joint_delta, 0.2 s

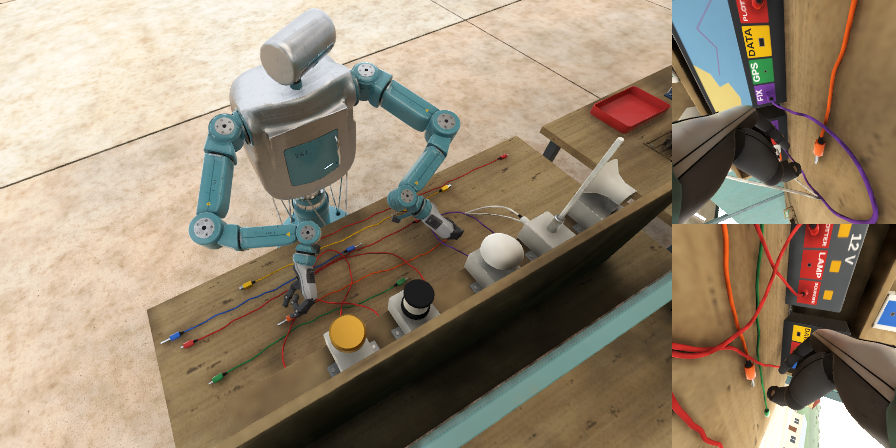R joints 74 37 -80 104 9 -104 34, 577 -294 61, 7 -79 -61, 100 9 0, 13, tips 15 27 124, 15 67 125, 6 43 74. L joints 86 30 -92 95 20 -105 44, 591 275 62, -1 79 -61, -100 -1 0, 14, tips 15 -26 124, 16 -67 125, 6 -43 74. Torso joints 238. Base. Camera 1001 -296 995, -54 22 -81, 47 88 -7

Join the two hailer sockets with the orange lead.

R496496500492497504505500t500500500i500499500m500500500 L494497499492495505508499t500500500i500500500m500500500 B500500500
